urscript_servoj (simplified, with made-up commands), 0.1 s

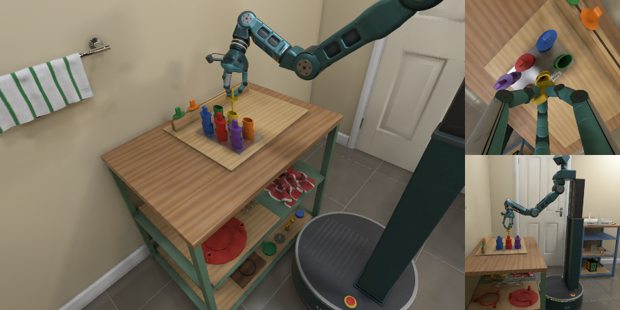R joints -6 41 77 52 -111 97, 575 156 193, 10 16 -98, 33 -94 -11, 11, tips 0 -14 151, 13 7 152, -12 7 152. Torso joints 703. Base. Camera -109 806 679, 56 -52 -65, -71 -70 -6
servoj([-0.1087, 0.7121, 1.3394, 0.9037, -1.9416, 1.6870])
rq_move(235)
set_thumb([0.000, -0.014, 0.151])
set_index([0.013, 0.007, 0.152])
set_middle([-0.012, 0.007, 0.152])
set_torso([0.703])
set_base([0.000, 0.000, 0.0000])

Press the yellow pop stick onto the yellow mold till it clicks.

servoj([-0.1086, 0.7224, 1.2826, 0.8976, -1.9373, 1.6271])
rq_move(255)
set_thumb([0.000, -0.003, 0.146])
set_index([0.004, 0.000, 0.147])
set_middle([-0.002, -0.004, 0.145])
